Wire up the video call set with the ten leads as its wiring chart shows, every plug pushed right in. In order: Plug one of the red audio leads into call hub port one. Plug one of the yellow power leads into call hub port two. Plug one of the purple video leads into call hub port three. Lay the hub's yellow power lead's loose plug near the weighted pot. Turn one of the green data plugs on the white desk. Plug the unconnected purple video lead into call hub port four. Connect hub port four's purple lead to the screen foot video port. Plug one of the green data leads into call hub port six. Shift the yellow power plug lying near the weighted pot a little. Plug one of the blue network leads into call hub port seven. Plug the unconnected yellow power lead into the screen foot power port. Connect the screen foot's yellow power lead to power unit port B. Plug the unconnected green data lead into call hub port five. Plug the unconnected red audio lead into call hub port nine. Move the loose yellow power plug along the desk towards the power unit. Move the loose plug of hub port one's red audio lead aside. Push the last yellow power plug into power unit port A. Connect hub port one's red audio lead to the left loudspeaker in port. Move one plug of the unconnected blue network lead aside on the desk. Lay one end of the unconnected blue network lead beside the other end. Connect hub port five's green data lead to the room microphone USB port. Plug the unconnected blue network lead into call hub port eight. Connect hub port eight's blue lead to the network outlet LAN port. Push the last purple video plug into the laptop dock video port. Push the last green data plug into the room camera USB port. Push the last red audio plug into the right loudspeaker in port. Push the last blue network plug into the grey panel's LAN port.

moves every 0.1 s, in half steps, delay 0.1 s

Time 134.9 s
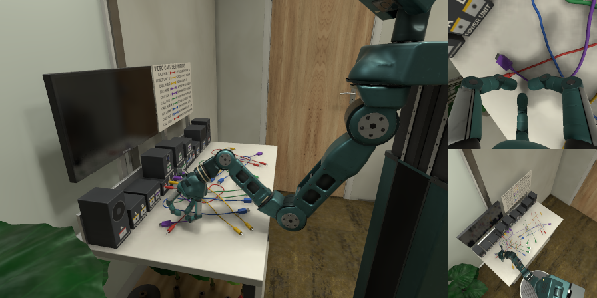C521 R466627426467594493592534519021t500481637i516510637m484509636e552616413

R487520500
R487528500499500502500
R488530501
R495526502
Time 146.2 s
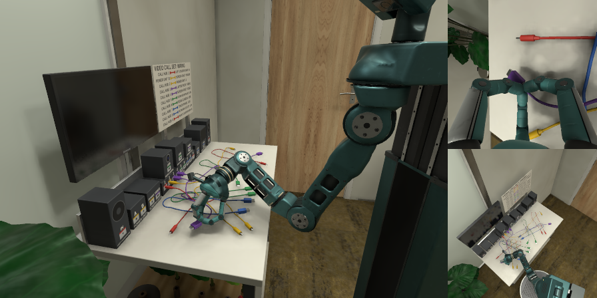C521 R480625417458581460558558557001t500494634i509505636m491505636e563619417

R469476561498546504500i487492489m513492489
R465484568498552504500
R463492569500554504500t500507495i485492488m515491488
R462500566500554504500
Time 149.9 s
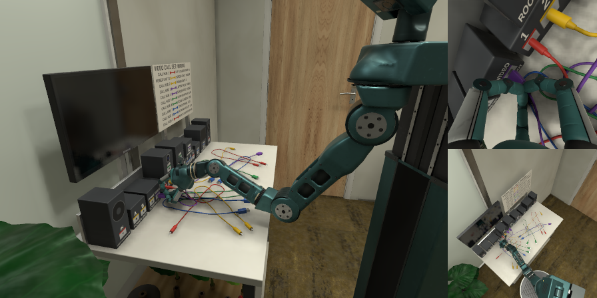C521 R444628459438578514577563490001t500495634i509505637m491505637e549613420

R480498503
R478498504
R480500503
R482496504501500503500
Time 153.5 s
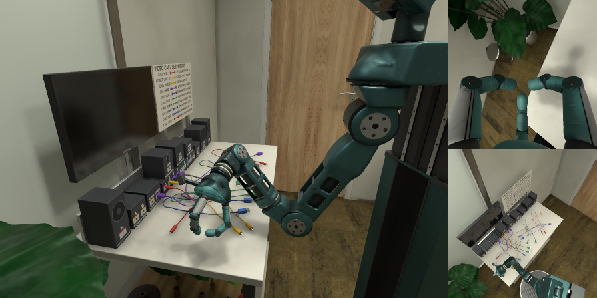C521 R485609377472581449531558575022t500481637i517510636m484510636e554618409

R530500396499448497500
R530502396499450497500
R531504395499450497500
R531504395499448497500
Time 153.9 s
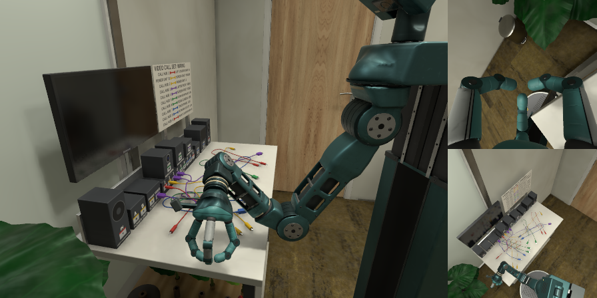C521 R493609354495581442501558582022t500481637i517510636m484510636e548615402

R532504397501450498500
R532506397501450498500
R530506396499450497500
R531508395499450497500
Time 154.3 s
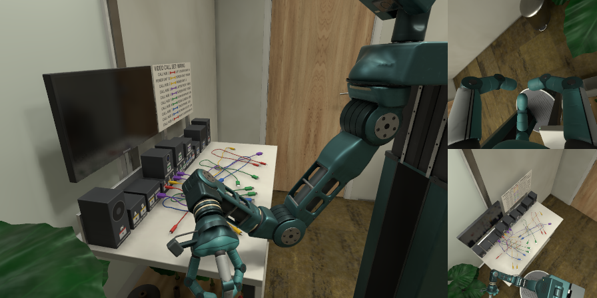C521 R500611331519582446471557576022t500481637i517510636m484510636e540609390

R529510398501452498500
R529510405501456498500
R522506430500468500500
R514504455500480500500
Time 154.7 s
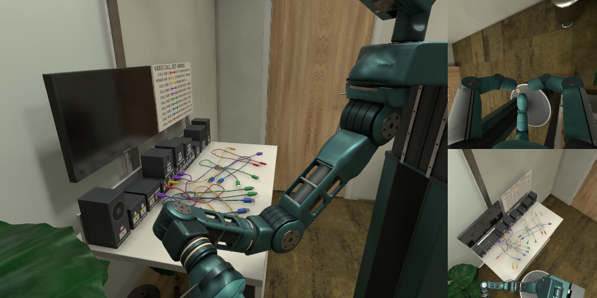C521 R507613310538581456447558562022t500481637i517510636m484509636e533599374

R506502480500490500500
hold
hold
R500500500
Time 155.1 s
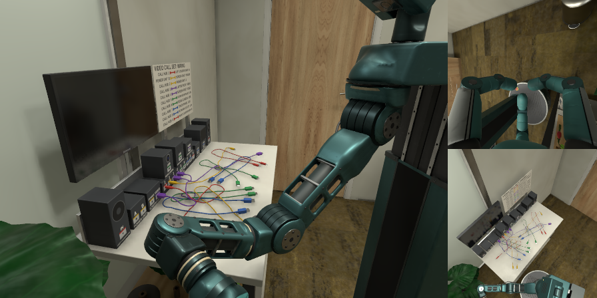C521 R509613306541582459443558558022t500481637i517510636m484510636e531595369

hold
B500500497
B500500492
B500500485
B500500479
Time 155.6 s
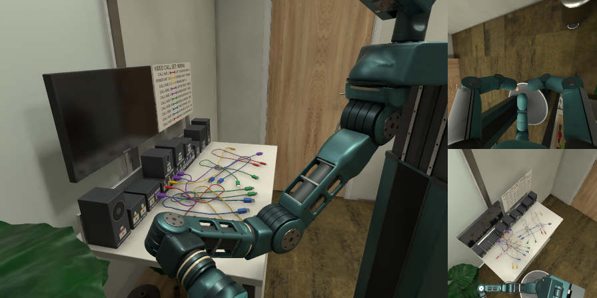C521 R508613307540582458444558559022t500481637i517510636m484510636e531595370

R499500502 B500500474
B500500468
R499500502 B500500462
B500500457
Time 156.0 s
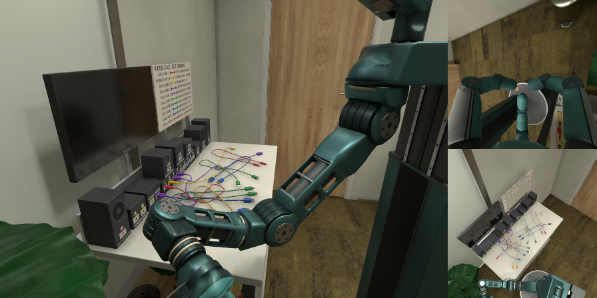C521 R501613315537582455448558563022t500481637i517510636m484510636e529595376

B500500453
B500500448
R499498502 B500500443
B500500439
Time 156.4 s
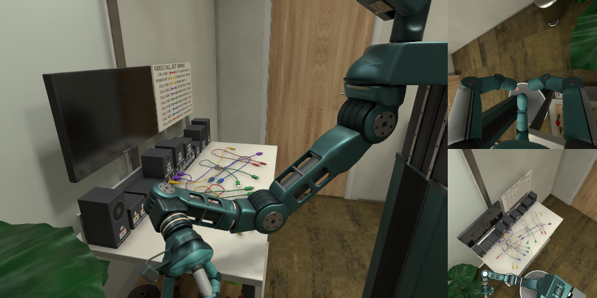C521 R490613332530582451458558570022t500481637i517510636m484510636e526595388

B500500435
B500500431
B500500428
B500500426
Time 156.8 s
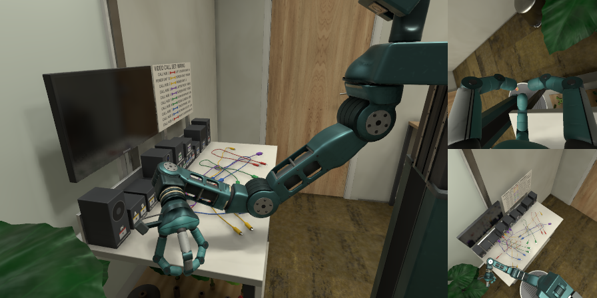C521 R479613357520582446473558577022t500481637i517510636m484510636e525595405

B500500423
B500500420
B500500418
B500500417
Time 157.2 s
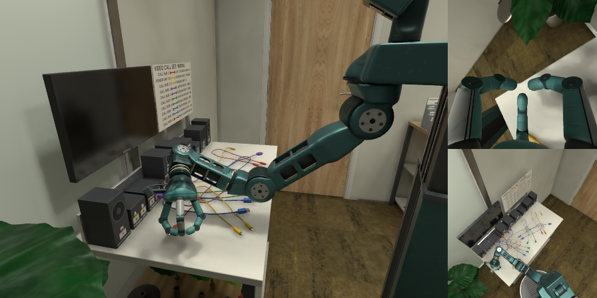C521 R472613389507582443491558581022t500481637i517510636m484509636e529595424

B500500416
B500500415
B500500415
B500500415
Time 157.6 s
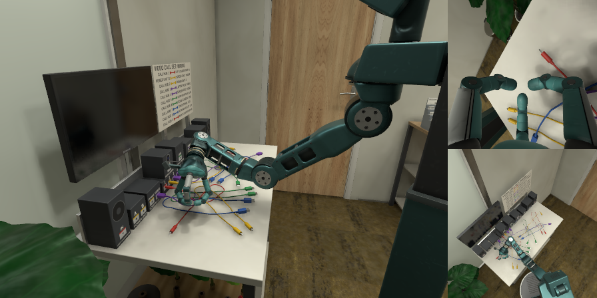C521 R474613424492582443512558581022t500481637i517510636m484510636e538595444

B500500416
B500500417
B500500419
B500500420
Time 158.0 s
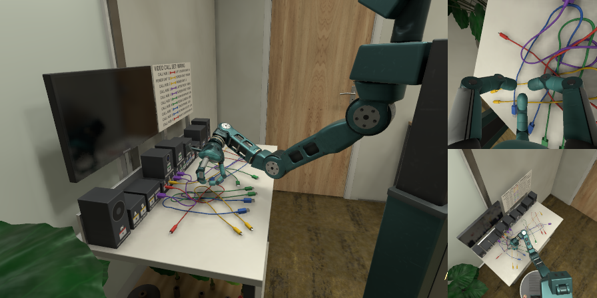C521 R484613458477582447533558575022t500481637i517510636m484509636e551595461

B500500422
B500500426
B500500429
B500500432
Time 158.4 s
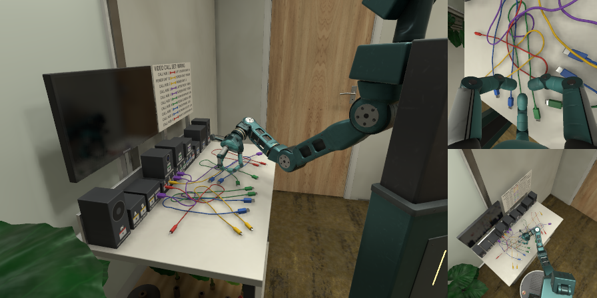C521 R502613486465582454549558565022t500481637i517510636m484510636e567595473

B500500435
B500500440
B500500445
B500500450
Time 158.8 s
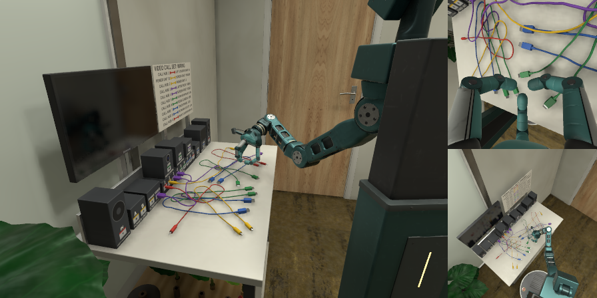C521 R521613506457582461561558554022t500481637i517510636m484510636e583595480

B500500454
B500500459
R498500499 B500500464
B500500469
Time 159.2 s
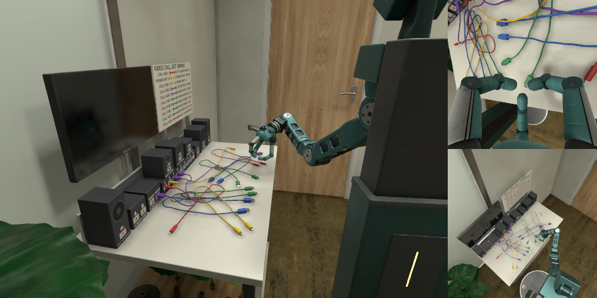C521 R537613517452582468568558545022t500481637i517510636m484510636e594595483

B500500475
B500500481
B500500487
R498500499 B500500493
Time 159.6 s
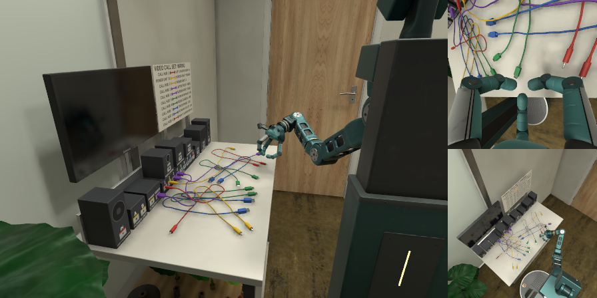C521 R546613523449582472572558539022t500481637i517510636m484510636e601595484

B502500498
B508500501
B518500501
B528500501
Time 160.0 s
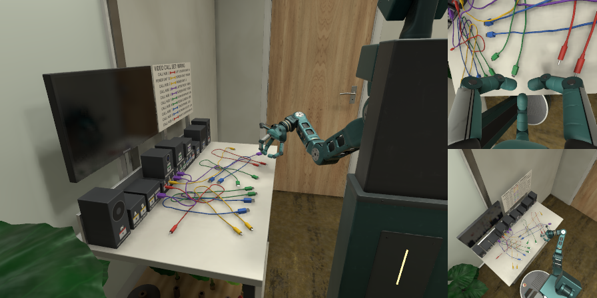C521 R548613524449582473572558538022t500481637i517510636m484510636e602595485

B537500500
B545500500
B553500500
B558500500
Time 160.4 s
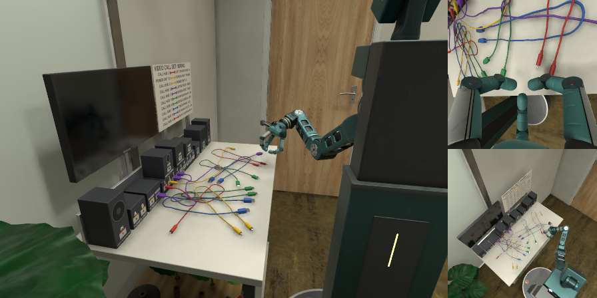C521 R551613540449582473572558538022t500481637i517510636m484510636e606595500

B563500500
B566500500
B567500500
B567500500
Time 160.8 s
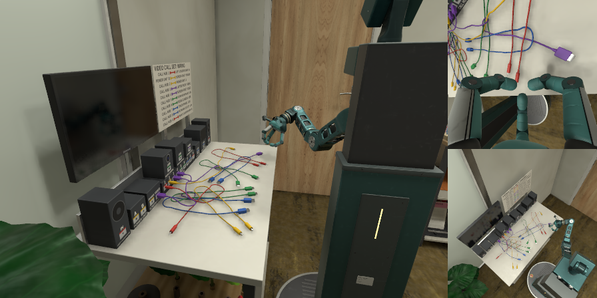C521 R557613566449582473572558538022t500481637i517510636m484510636e612595527

B566500500
B563500500
B558500501
B552500501
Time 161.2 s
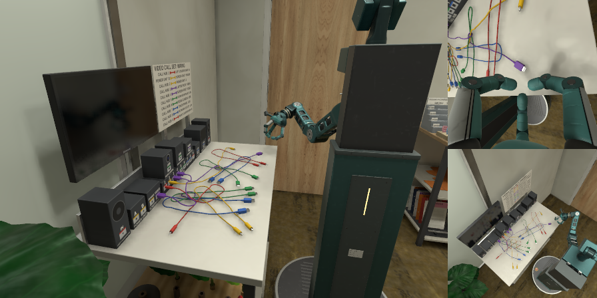C521 R564613595449582473572558538022t500481637i517510636m484510636e618595555

B545500500
B537500500
B527500500
B518500500
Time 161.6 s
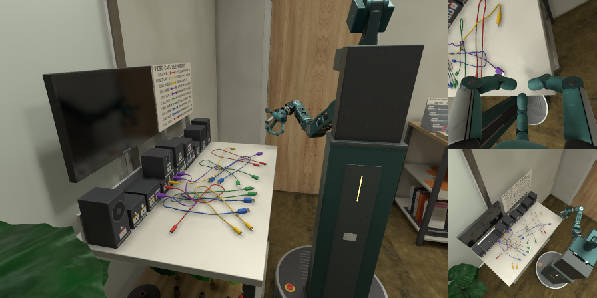C521 R569613614449581472572558538022t500481637i517510636m484510636e623595575

B508500500
hold
hold
R494498486508498502500 B500500500
